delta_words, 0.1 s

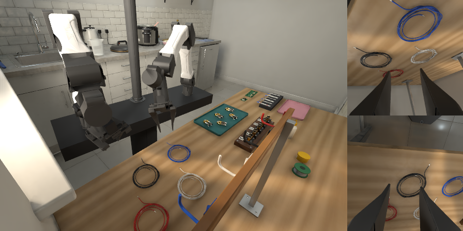R -194 375 427, 25 97 6, 64 -21 74, 46. L -14 396 543, 17 76 -63, 98 -16 8, 46. Camera 1308, 2 52 85, 100 -4 0

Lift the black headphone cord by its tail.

R right 22 down 10 near 25 tipnear 4 ccw 14 tipleft 2 close 3 L left 14 down 7 near 19 tipnear 2 ccw 5 close 3
